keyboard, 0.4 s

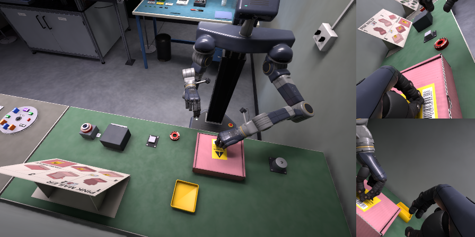R 99 685 528, 5 76 -64, 7 -64 -76, 22, tips 15 28 124, 24 65 125, 6 66 125, -10 41 66, -21 39 60. L 226 772 400, -19 98 -3, 96 19 18, 0, tips 13 -44 121, 21 -48 124, 6 -49 124, -10 -40 61, -21 -40 55. Base. Camera 1699, 1 81 59, 100 -1 0

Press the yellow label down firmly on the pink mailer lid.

R> d1 L> d8 w12 middle 0 1 0 ring 0 -1 -3 little -1 0 -3
